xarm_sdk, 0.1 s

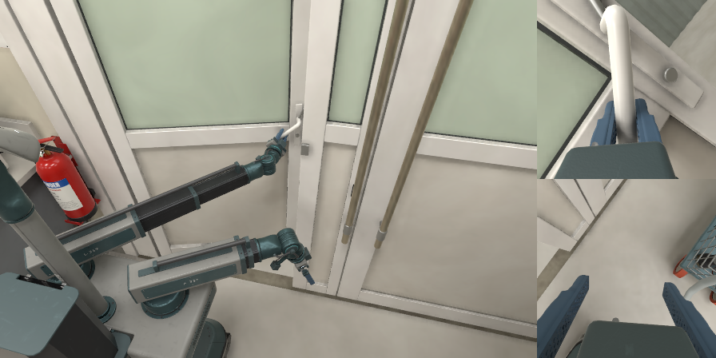R 302 -588 803, 18 -28 -94, -86 -52 -1, 80. L 833 -388 1007, 99 -7 -8, -11 -68 -73, 18. Camera -356 -621 1921, 69 18 -70, 23 -97 -2
right.set_servo_cartesian([301.6, -587.9, 802.8, -179.6, -19.4, -58.9])
right.set_gripper_position(850)
left.set_servo_cartesian([832.8, -388.3, 1007.4, -96.6, -42.8, -89.3])
left.set_gripper_position(189)

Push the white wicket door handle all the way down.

right.set_servo_cartesian([302.0, -588.1, 802.9, -179.7, -19.4, -58.9])
left.set_servo_cartesian([783.8, -395.1, 1007.8, -96.1, -43.0, -92.6])
left.set_gripper_position(0)
